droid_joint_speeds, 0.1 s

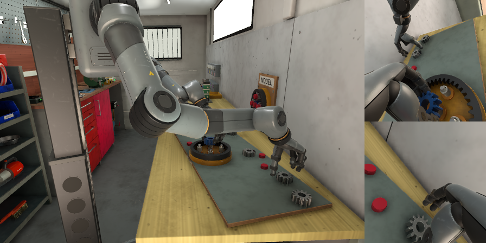R joints 1 41 -17 91 26 -46 23, 555 -388 906, 0 0 -100, 100 -4 0, 82, tips 17 -3 124, 28 96 125, 6 96 125, -13 40 66. L joints 49 29 -88 103 26 -43 39, 420 -125 945, 0 -1 -100, -46 89 -1, 40, tips 17 -14 124, 26 -69 124, 6 -73 125, -14 -43 57. Torso joints 842. Base. Camera -20 -846 1278, 38 88 -29, 92 -40 -2

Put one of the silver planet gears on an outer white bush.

[0.05, -0.04, -0.03, -0.10, -0.02, 0.04, -0.01, 0.23, 0.000, 0.050, 0.000, -0.010, -0.050, 0.000, 0.000, -0.060, 0.000, 0.000, 0.000, 0.000, 0.02, 0.00, -0.04, -0.05, 0.06, 0.09, -0.09, 0.74, 0.000, 0.000, 0.000, 0.000, 0.000, 0.000, 0.000, 0.000, 0.000, 0.000, 0.000, 0.000, 0.000, 0.000, 0.000, 0.00]
